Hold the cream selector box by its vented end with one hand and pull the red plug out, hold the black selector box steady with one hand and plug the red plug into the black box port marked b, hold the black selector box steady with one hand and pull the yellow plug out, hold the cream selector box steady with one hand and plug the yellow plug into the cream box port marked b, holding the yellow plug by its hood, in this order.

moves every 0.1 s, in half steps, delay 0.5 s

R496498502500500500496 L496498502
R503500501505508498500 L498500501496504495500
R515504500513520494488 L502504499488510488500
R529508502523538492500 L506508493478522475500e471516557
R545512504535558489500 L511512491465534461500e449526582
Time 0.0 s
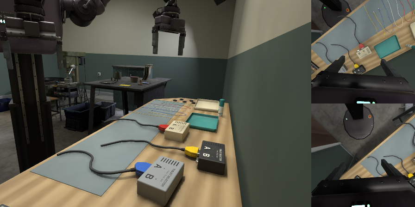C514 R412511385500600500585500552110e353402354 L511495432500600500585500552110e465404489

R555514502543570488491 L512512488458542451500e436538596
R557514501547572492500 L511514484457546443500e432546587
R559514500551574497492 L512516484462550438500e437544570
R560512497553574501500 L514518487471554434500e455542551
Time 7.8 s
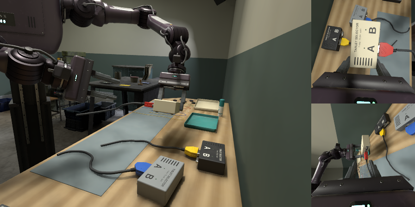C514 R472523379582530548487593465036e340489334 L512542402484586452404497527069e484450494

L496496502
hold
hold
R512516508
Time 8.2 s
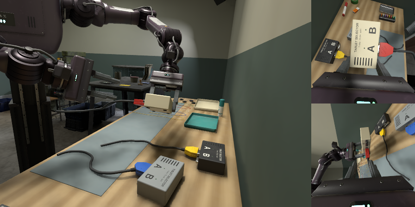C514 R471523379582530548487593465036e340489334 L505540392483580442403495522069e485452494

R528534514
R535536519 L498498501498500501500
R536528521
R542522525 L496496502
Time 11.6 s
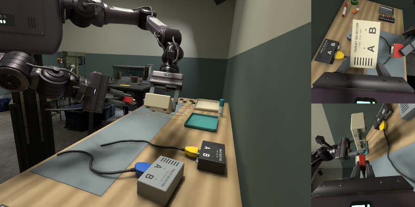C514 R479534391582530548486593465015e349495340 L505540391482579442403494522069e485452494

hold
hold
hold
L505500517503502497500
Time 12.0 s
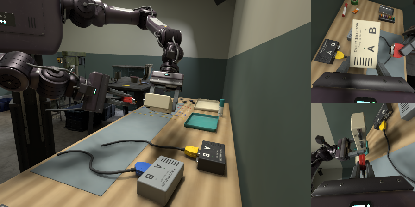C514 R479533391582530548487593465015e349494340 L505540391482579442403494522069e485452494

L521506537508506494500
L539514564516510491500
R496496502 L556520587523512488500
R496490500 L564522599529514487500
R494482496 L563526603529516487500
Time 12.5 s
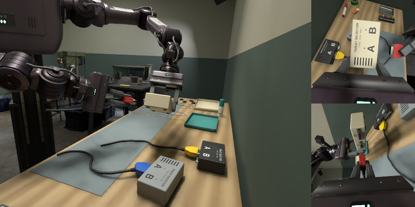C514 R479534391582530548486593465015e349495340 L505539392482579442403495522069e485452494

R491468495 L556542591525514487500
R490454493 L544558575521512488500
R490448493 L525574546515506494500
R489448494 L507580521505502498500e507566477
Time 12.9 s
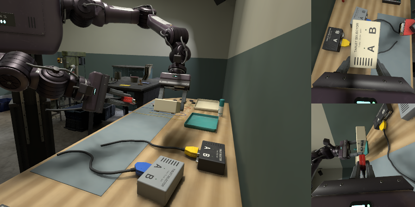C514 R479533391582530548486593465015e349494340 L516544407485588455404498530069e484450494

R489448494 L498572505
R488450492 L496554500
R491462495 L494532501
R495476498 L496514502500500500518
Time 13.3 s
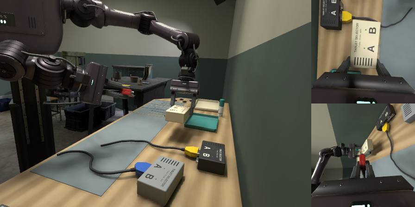C514 R478526389583530548486593465015e347492338 L528555425489596473408500539069e485457492

R496488500 L496504502
hold
hold
hold
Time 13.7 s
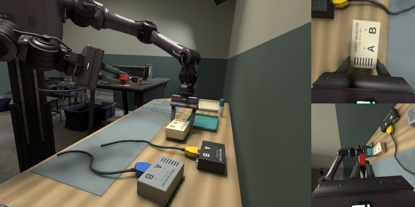C514 R476515388582530548486593465015e345487335 L529570426489596475408500539069e486468489

L496498502499500498500
hold
hold
L496496502500500500500
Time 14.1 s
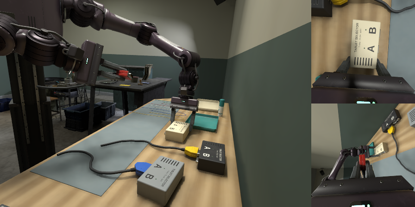C514 R476513388582530548486593465015e345486334 L529571426489596475408500539070e486470488

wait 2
L496478502
L496454500
L499422492
L501406478500500500503
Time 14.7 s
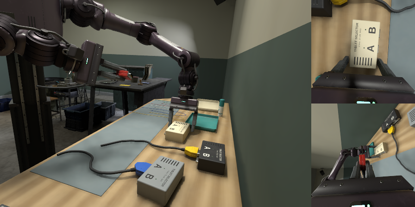C514 R476513388582530548486593465015e345486334 L529571426490596475408500539087e486470488

L510434439500498500500
L517474400500496500504
L519496380
L518498378503498501506e519544371
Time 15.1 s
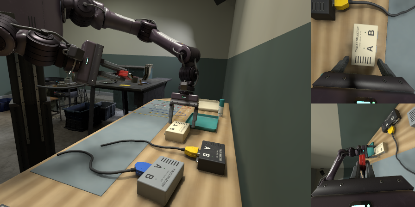C514 R476513388582530548486593465015e345486334 L529564426489596475408500539087e486467489

L514498380e518506367
L517494385501498497500e511482366
L516492408e501474379
L512494429499498498500e490472395
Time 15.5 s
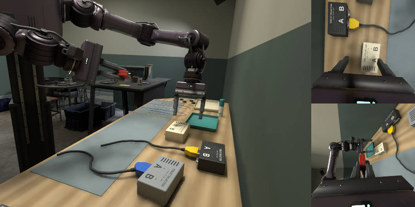C514 R476513388583530548486593465015e345486334 L532553410490596474407501538089e488472482

L511498441e482474390
L505502447500498500503e467474377
L500500461e457480383
L507488466499498494500e467484421
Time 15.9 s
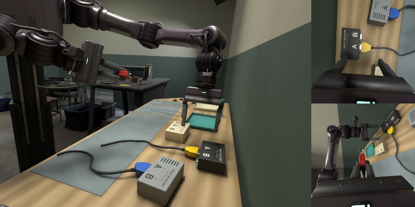C514 R476513387582530548486593465015e345486334 L537553383490596476407499537093e491475454

L505488476e486488469
L495496494500498500500e495494494
Le499500498
hold
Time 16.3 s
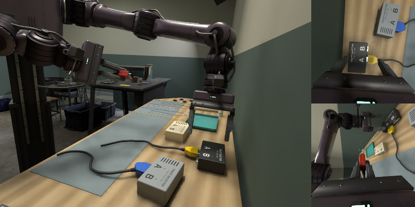C514 R476513388582530548486593465015e345486334 L539554370489596475407498536093e488470431

hold
L489498505
hold
hold
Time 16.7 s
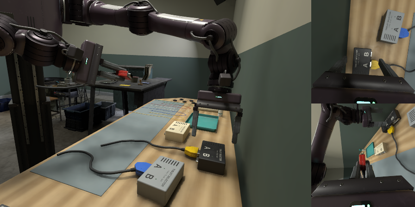C514 R476513387582530548486593465015e345486334 L541553365491596475406500535096e484466421

hold
hold
L495512509
L499528512502500499494e486520484
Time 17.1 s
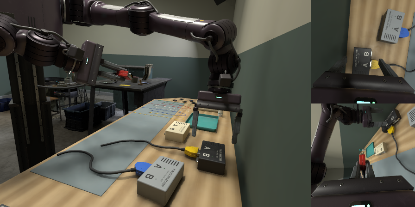C514 R476513387582530548486593465015e345486334 L541553365491596475406500534096e485466422

L499544507e485528485
L497550503499502498491e483536486
L495540502e487532490
L492522501e491520495
L492506501500498500500e494510496
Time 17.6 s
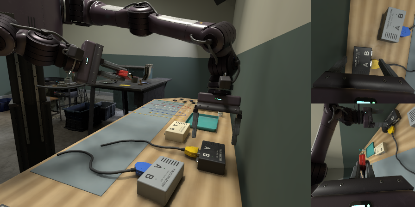C514 R476513388582530548486593465015e345486334 L541554366491596475406500534096e484467422

L493498503
hold
L493496503500500500460
L493496503500500500460
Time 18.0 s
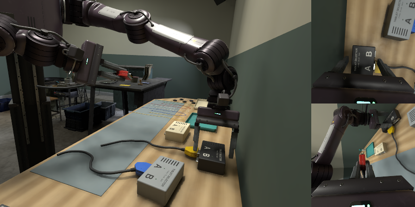C514 R476513387582530548486593465015e345486334 L542565366491597476406500535087e482473420

L493496503499500498460
L492496506499500498490
L494496505500500500490
L494496505500500500490
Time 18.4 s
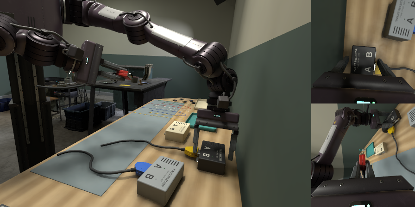C514 R476513388582530548486593465015e345486334 L542566366491597476406500535081e481473420

hold
hold
hold
hold
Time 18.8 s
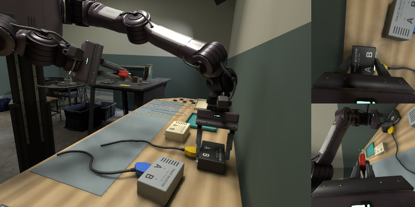C514 R476513388582530548486593465015e345486334 L542566366491597476406500535069e482473420

L493496503
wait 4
L490494507
hold
hold
hold
L491476504
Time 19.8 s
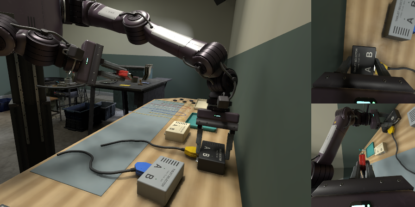C514 R476513388582530548486593465015e345486334 L542566366491597476406500535069e481473419

L489454505
L486422508498498501500
L474400511497498503500
L455408518492498506500
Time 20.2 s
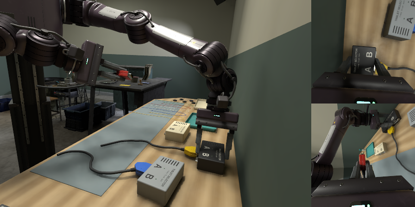C514 R476513388582530548486593465015e345486334 L542566367491597476406500535069e482473420

L437430521486496508500e530488611
L432442524484494509500e518516606
L422454526481492511500e504526612
L409462527477490512500e494524619
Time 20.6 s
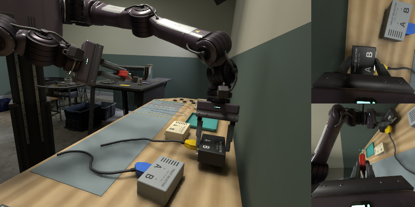C514 R476513387582530548486593465015e345486334 L542560366491597476406500535069e487465426

R497508497 L402462530475490513500e484510617
R499518492 L396460533475490513500
R503538483 L410466529479492512500
R508560473 L436476519484494509500
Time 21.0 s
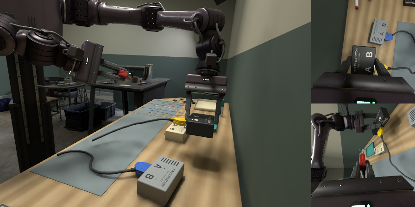C514 R476513388582530548486593465015e345486334 L531540370489594467405500531069e494460452

R517564469 L464488507491496509500
R529554472
R529532481
R518510492
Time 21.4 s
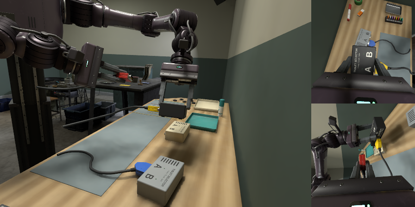C514 R476515387582530548486593465015e345487334 L511532377485585449403497524069e490461480

R506498499
R498496501
hold
hold
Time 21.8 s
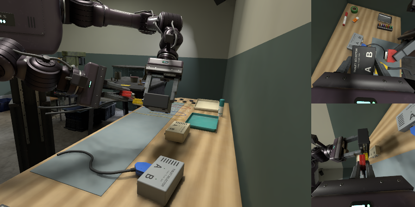C514 R480528380582530548487593465015e349491338 L502529379483580442402494521069e487458489

R498498501
hold
hold
R497498503 L500498500
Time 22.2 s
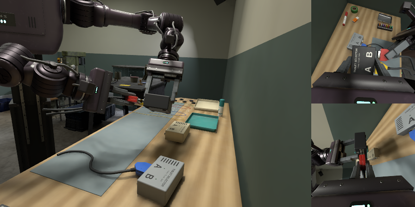C514 R484530379582530548486593465015e351491339 L502529380482580442402494521069e487458489

L502498499
R498498501 L500498500
hold
hold
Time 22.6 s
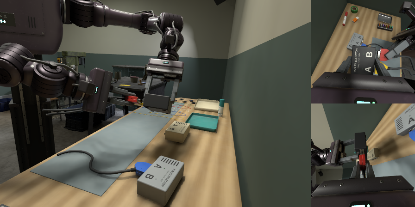C514 R484530379582530548486593465015e351491339 L502529379482580442402494521069e487458489

hold
R501498502500498500500
R504500500
R506500499
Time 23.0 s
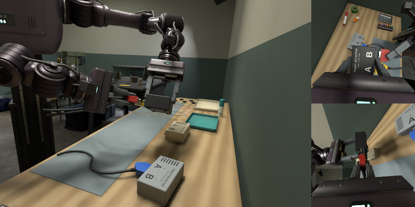C514 R484530379582530548486593465015e352491339 L503530379482580442402494521069e487458488

R504500498
R506498499
R509496500 L492496501
R512496501 L486496502500502504500
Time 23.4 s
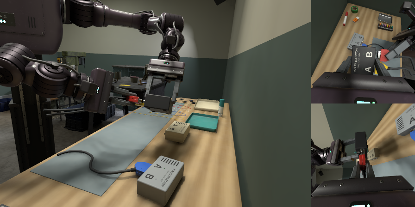C514 R485530379582530549487593465015e352491339 L503530379483580442402494521069e487458488

R514494502 L477496502501504506500
R519494503 L470498500501508508500
R521492504 L465498500500510511500
R519492504 L462498499
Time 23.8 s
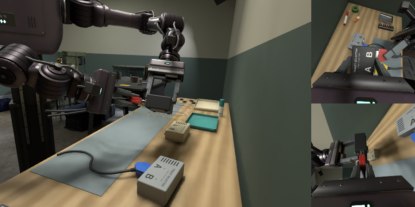C514 R486531379582530549487593465015e354490340 L504530379483580443402495521069e487458488

R514492502
R507494501 L470498496499508507500
R499496498 L478498495498508505500
R491498500 L485498496499506503500
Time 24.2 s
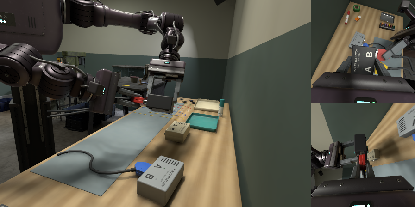C514 R488531379581531549486593465015e356490341 L504530380484581443402494519069e487458489

R484498503 L492498497498504501500
R486498504 L497498499
R491498504 L503496501499498498500
hold
